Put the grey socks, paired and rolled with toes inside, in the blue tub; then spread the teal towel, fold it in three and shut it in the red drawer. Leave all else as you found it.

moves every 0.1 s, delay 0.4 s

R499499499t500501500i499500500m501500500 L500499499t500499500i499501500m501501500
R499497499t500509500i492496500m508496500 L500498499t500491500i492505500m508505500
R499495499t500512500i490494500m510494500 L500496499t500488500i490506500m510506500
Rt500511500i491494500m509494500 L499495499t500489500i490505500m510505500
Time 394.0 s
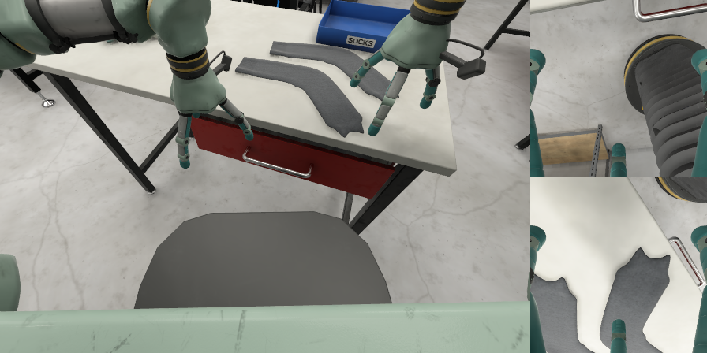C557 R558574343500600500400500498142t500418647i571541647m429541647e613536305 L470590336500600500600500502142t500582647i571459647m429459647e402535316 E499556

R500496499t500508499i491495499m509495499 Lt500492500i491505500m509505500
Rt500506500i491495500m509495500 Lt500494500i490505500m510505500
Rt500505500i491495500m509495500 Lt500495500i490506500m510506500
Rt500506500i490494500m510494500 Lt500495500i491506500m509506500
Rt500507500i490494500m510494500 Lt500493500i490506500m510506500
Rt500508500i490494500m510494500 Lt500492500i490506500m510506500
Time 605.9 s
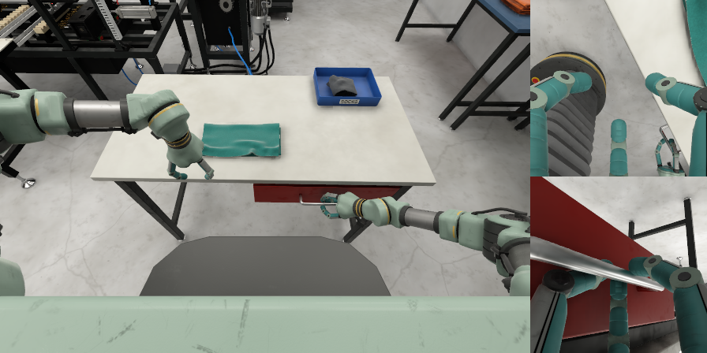C558 R557699347451572548415471456013t500486648i518510647m492504647e614604279 L448639345500600510501490600060t500538646i533481646m467481646e388560309 E500557

Rt500525482i469483478m528483473
Rt500526482i468483476m529482471
R499497496t500524484m528482473
Ri472489480
R499494496
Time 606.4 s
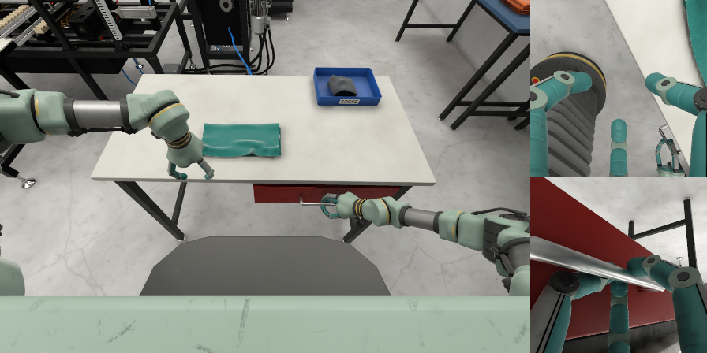C558 R556699347451572548415471456004t500492646i517508646m498503646e614604279 L448640345500600510501490600060t500538646i533481646m467481646e388560308 E500557

hold
R499494496
R499495496
R499495496
R499495496
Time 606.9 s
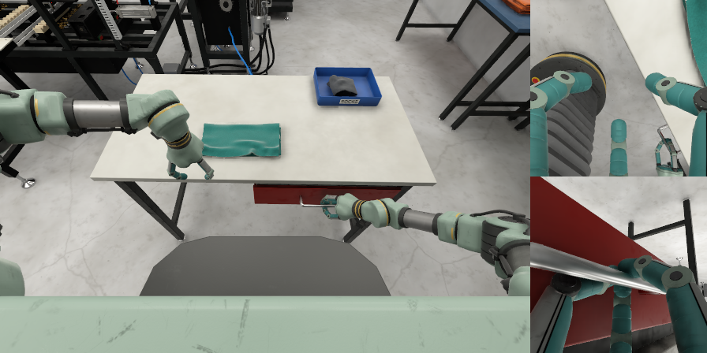C558 R556700346451572548415471457000t500495644i512501643m500505645e613605278 L448639344500600510501490600060t500538646i533481646m467481646e388560308 E500557

R499495495
R499495494
R499495493
R498495489
R498495482499500500500
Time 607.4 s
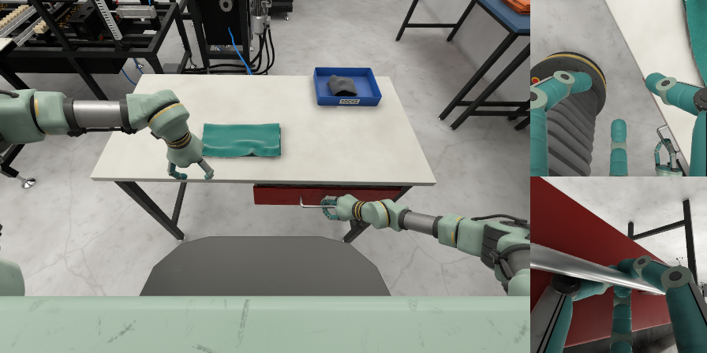C558 R556700345451572548415471457000t500495644i512500643m500505645e613606276 L448639344500600510501490600060t500538646i533481646m467481646e388559308 E500557

R498495471498499500500
R499495459497498500500
R499495447496497500500
R499495437496497500500
R499494430495497500500e518496456
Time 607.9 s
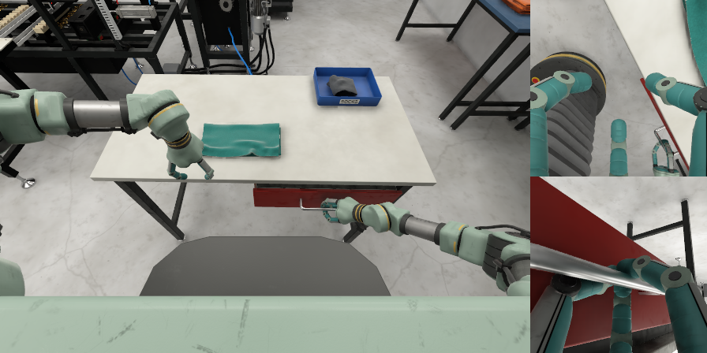C558 R556700341451573548415471457000t500495645i511500643m500505645e614608272 L448640344500600510501490600060t500538646i533481646m467481646e388560308 E500557

R499494426494496500500e518493457
R499494425494496500500e518489460
R500494425494496501500e516488460
R500494427494496500500e514487462
R500494430495496500500
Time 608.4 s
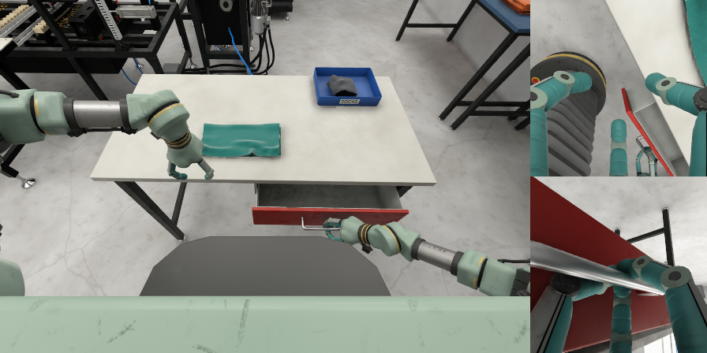C558 R555700320449575542416468456000t500495645i511500643m500505645e619610256 L448639344500600510501490600060t500538646i533481646m467481646e388560308 E500557

R500494438496496500500
R500494447497497500500
R501493460e505492475
R501494473e503495481
R501494484499499500500e503496489
